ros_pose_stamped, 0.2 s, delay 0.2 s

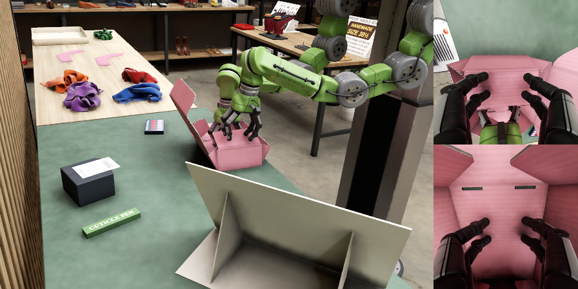R 525 -184 17, 0 1 -100, -99 14 0, 54, tips 18 -35 146, 18 35 146, -18 35 147, -18 -35 146. L 553 -56 113, 11 -10 -99, 98 -14 13, 60, tips 18 38 146, 18 -38 146, -18 -36 146, -18 38 147. Base. Camera 1179 935 637, -43 -79 -43, -88 47 4
right_pose: {position: {x: 0.5248, y: -0.1836, z: 0.0175}, orientation: {x: -0.656, y: 0.754, z: 0.004, w: 0.004}}
right_gripper: {position: 0.0540}
right_thumb: {thumb_x: 0.0179, thumb_y: -0.0348, thumb_z: 0.1461}
right_index: {index_x: 0.0184, index_y: 0.0352, index_z: 0.1463}
right_middle: {middle_x: -0.0184, middle_y: 0.0355, middle_z: 0.1465}
right_ring: {ring_x: -0.0184, ring_y: -0.0354, ring_z: 0.1465}
left_pose: {position: {x: 0.5530, y: -0.0558, z: 0.1128}, orientation: {x: 0.756, y: 0.650, z: 0.010, w: 0.076}}
left_gripper: {position: 0.0596}
left_thumb: {thumb_x: 0.0181, thumb_y: 0.0378, thumb_z: 0.1464}
left_index: {index_x: 0.0184, index_y: -0.0378, index_z: 0.1465}
left_middle: {middle_x: -0.0184, middle_y: -0.0361, middle_z: 0.1461}
left_ring: {ring_x: -0.0184, ring_y: 0.0379, ring_z: 0.1469}
base: {forward: 0.0000, left: 0.0000, turn_left: 0.000}

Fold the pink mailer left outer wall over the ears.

right_pose: {position: {x: 0.5215, y: -0.1830, z: 0.0023}, orientation: {x: -0.656, y: 0.755, z: 0.006, w: 0.006}}
right_gripper: {position: 0.0559}
right_index: {index_x: 0.0184, index_y: 0.0367, index_z: 0.1493}
right_middle: {middle_x: -0.0184, middle_y: 0.0344, middle_z: 0.1466}
right_ring: {ring_x: -0.0184, ring_y: -0.0392, ring_z: 0.1481}
left_pose: {position: {x: 0.5633, y: -0.0005, z: 0.1336}, orientation: {x: 0.755, y: 0.650, z: 0.012, w: 0.078}}
left_thumb: {thumb_x: 0.0181, thumb_y: 0.0371, thumb_z: 0.1466}
left_index: {index_x: 0.0184, index_y: -0.0380, index_z: 0.1467}
left_middle: {middle_x: -0.0184, middle_y: -0.0386, middle_z: 0.1467}
left_ring: {ring_x: -0.0184, ring_y: 0.0378, ring_z: 0.1470}
